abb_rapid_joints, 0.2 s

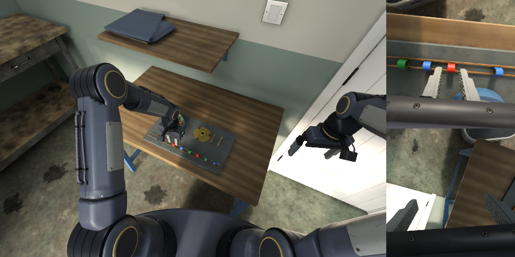R joints 3 7 -15 109 -20 59 -8, 367 -357 261, 0 0 -100, 0 100 0, 110. L joints -6 54 -2 94 -31 38 9, 501 147 56, 0 0 -100, 37 93 0, 28. Torso joints 539. Base. Camera 46 6 785, 60 6 -80, 10 -100 0
T_ROB_R: MoveAbsJ [2.6,6.8,-15.5,109.5,-20.2,59.2,-8.2], vmax, fine, tool0;
T_ROB_R: g_MoveTo 110.0;
T_ROB_L: MoveAbsJ [-5.5,54.1,-1.6,93.6,-31.4,38.2,8.8], vmax, fine, tool0;
T_ROB_L: g_MoveTo 27.9;
Set_torso [539.3];
Set_base [0.0,0.0,0.0];

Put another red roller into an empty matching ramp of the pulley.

T_ROB_L: MoveAbsJ [-5.2,55.9,-2.1,93.1,-31.9,36.8,9.0], vmax, fine, tool0;
